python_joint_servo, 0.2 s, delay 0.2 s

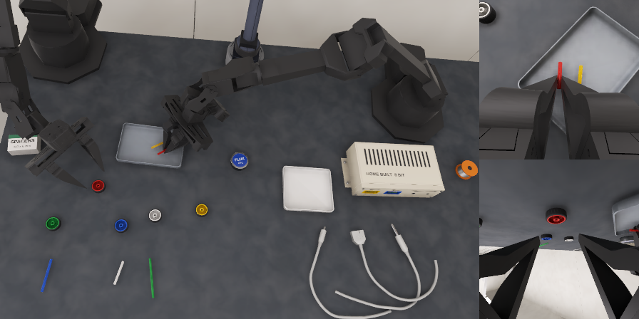R joints 8 7 137 91 38 -129, 410 -295 48, 39 67 -63, -86 52 2, 50. L joints 73 54 50 -21 49 -146, 304 -151 18, 40 -38 -84, -74 -67 -5, 4. Camera 695 -54 844, -43 8 -90, -11 98 14
right.servo_j([0.139, 0.123, 2.387, 1.593, 0.658, -2.248])
right.gripper.move(0.050)
left.servo_j([1.280, 0.934, 0.870, -0.368, 0.857, -2.544])
left.gripper.move(0.004)

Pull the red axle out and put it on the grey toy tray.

right.servo_j([0.066, -0.098, 2.413, 1.314, 0.726, -1.961])
right.gripper.move(0.049)
left.servo_j([1.279, 0.936, 0.873, -0.369, 0.855, -2.542])
left.gripper.move(0.019)
